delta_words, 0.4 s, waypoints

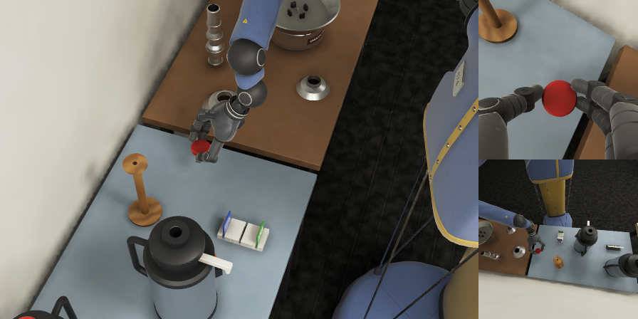R -108 1420 1107, -53 85 2, -11 -10 99, 43, tips 0 -33 176, 15 28 177, -15 37 178. Base. Camera 1500, 0 80 60, 100 0 0

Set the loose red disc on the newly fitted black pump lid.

R up 74 near 67 ccw 6 close 15t500509498i500498500m500488498
